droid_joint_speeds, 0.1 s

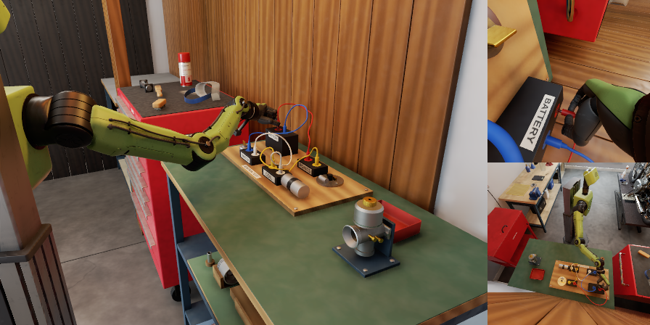R joints 39 49 59 -44 -36, 586 -728 115, 1 -91 -41, 100 0 2, 1, tips 18 36 105, 18 58 107, 6 45 62, -11 43 55. Torso joints 608. Base. Camera -770 -502 518, 92 -5 -38, -7 -100 -3

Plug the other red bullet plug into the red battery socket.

[-0.03, -0.01, -0.01, 0.03, 0.02, 1.00, 0.000, 0.000, 0.000, 0.000, 0.000, 0.000, 0.000, 0.000, 0.000, 0.000, 0.000, 0.000, 0.000, 0.000, 0.000, 0.00]
